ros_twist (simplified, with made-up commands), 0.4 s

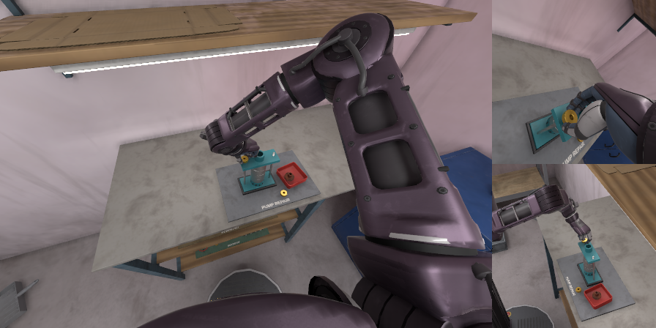R 492 -49 1092, 1 0 -100, 69 -72 1, 19, tips 13 22 104, 20 54 106, 6 55 106, -9 35 47, -18 34 43. Base. Head -7 52. Camera 127 -10 1525, 62 -8 -78, -12 -99 0

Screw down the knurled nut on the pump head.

twist: {linear: {x: 0.000, y: 0.000, z: 0.001}, angular: {x: 0.01, y: 0.00, z: 0.04}}
gripper: {position: 0.022}
thumb: {thumb_x: -0.005, thumb_y: -0.042, thumb_z: 0.010}
index: {index_x: 0.006, index_y: 0.031, index_z: 0.007}
middle: {middle_x: 0.000, middle_y: 0.029, middle_z: 0.010}
ring: {ring_x: 0.000, ring_y: 0.000, ring_z: 0.000}
little: {little_x: 0.000, little_y: 0.000, little_z: 0.000}
cmd_vel: {linear: {x: 0.000, y: 0.000}, angular: {z: 0.000}}
head: {pan: 0.00, tilt: 0.00}
